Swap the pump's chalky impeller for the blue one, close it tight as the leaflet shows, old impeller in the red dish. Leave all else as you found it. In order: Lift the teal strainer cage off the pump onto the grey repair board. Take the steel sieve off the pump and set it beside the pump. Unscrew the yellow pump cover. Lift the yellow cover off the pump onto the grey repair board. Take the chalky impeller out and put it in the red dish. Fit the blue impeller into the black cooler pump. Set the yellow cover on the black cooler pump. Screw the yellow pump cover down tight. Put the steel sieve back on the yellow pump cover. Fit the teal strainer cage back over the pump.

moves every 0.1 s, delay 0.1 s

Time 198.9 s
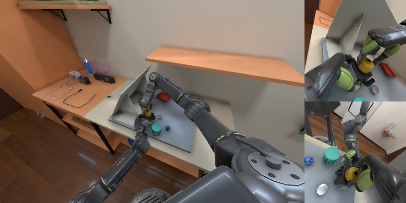C542 R492624364499600501439500421026t516519624i515573625m507545563r490543556l478542551e551586329 L491637359550542576584500445060t516489625i524413625m506414626r490457556l478458551e442622249 E475542

R500499499500508500500t500497500i500503500
R500499499500517500500t500496500i500505500 Lt504454486
R501499499500528500500t500493500i500508500m500499505r500499502l500500502
R501499499500541500500t500495500i500506500m500498507r500498506l500500503
R501499499500551500500t500498500i500503500m500498508r500498504l500499503
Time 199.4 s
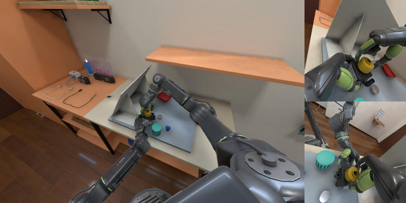C542 R492624364500600501416500446036t516512624i515581625m507544566r490543557l478542552e558589327 L491637359550542576583500445060t515489624i524413625m506414626r490457556l478458551e442622249 E475542

R501499499500554500500m500500506r500497504l501498505
R501499498500554500500r500498504l501498504
R500498498500554500500m500501502l501499503e520514483
R500498498500554501500t499500500l500499502
R500499498500555501500r500500502
